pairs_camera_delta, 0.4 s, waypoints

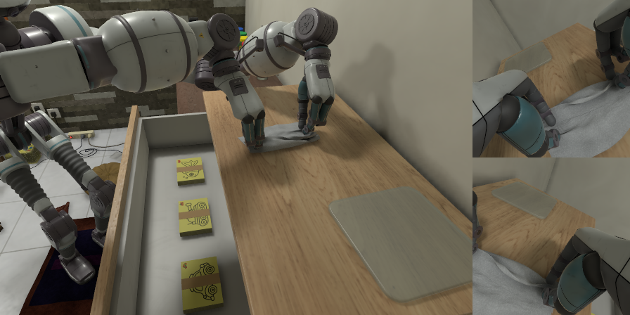R 43 -40 698, 16 76 64, 27 59 -76, 0, tips 22 43 151, 25 69 153, 9 55 90. L 185 -83 757, -13 81 57, -25 -58 77, 0, tips 22 -44 151, 25 -72 152, 9 -54 85. Camera 1377, 1 -79 -62

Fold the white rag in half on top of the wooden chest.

R: position x=-1 y=-14 z=-7 rotation rx=-0.1 ry=+0.0 rz=+0.0 thumb thumb_x=+3 thumb_y=+28 thumb_z=-10 index index_x=+5 index_y=-26 index_z=-12 middle middle_x=+0 middle_y=+0 middle_z=-7 | L: position x=+3 y=-5 z=-20 grip=+2 thumb thumb_x=-1 thumb_y=+4 thumb_z=+2 index index_x=-1 index_y=-5 index_z=+2 middle middle_x=+0 middle_y=+0 middle_z=+7
